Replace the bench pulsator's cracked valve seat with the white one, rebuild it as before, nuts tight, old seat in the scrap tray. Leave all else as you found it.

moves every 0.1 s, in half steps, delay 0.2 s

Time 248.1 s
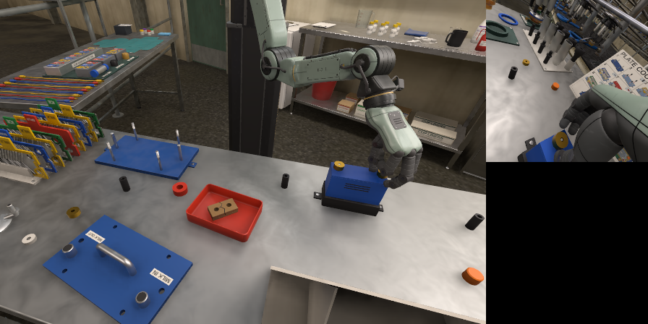C538 R590596366500600500535500406036t517528649i531583650m508584650r487549579e533561464

Rt502501500
Rt501503500i500497500m500497500
Rt501505500i500494500m500495500
Rm500495500
Rt500505500i500494500m500495500
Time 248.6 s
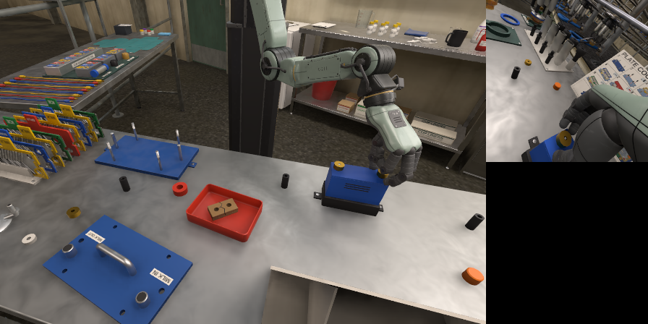C538 R590596366500600500535500406034t519529649i531582650m508582650r487549579e533561464

Rt500504500i500494500m500495500
Rt500504500i500494500m500495500
Rt500504500i500499500m500495500
Rt500505500m500495500
Rt500505500m500498500
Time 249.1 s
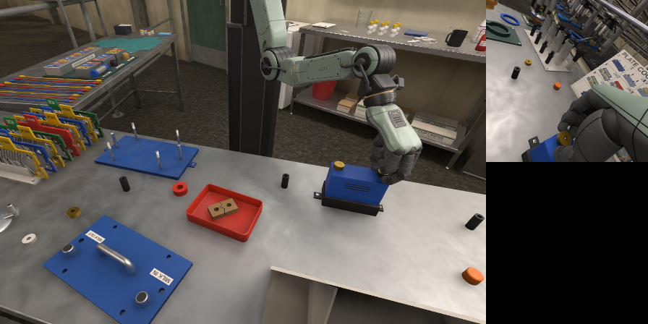C538 R590596366500600500535500406020t519535649i531574651m508574650r487549579e533561464

Rt500503499i499495499m500498499
Rt501512496i498490497m500494496r500500498
Rt502521493i498486496m499489495r500500496
Rt502523492i498487495m499488495
Rt502518495i498490497m500491497r500500497
Rt502516495i498491497m500493497r500500497
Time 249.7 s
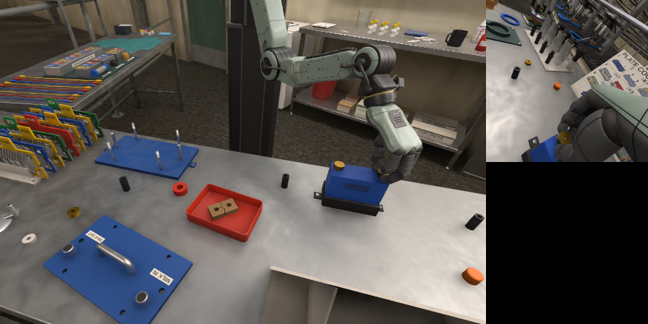C538 R590596366500600500535500406015t519538648i531572650m508571649r487549576e533561464

Rr500500497
Rr500500497
Rr500501497
hold
Rr500501497
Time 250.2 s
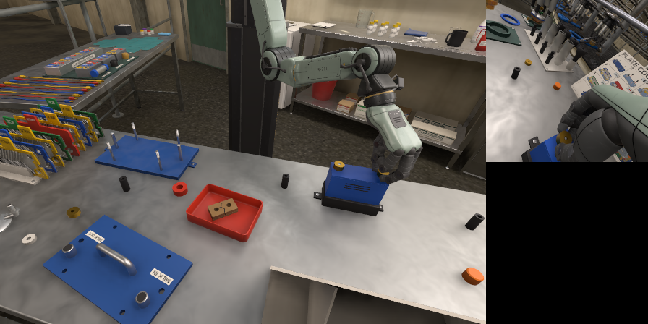C538 R590596366500600500535500406015t519538648i531572650m508571650r487549572e533561464

R498500501500510500500
R498500501500536500500r499501498
R500500500500558500500t502519494i498489496m500491496
R500500500498568501500t503521493i498488496m500490495r499502499
R498502501500570503500t506523492i497488495m499487494r500501499
